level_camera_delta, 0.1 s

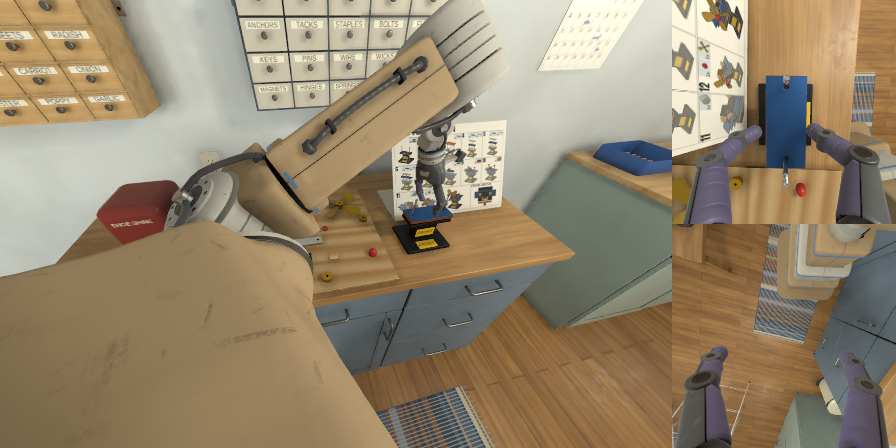R 327 265 -132, 0 100 0, -42 0 91, 126, tips 0 -74 146, 0 74 147. L 261 384 507, 25 97 6, 26 -1 -96, 52, tips 0 34 146, 0 -34 147. Base. Head 65 42. Camera 520, 0 67 74, 100 0 0

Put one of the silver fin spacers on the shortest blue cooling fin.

R500500500i500500500 L488475501495476502501t500500500i500500499 B500500500
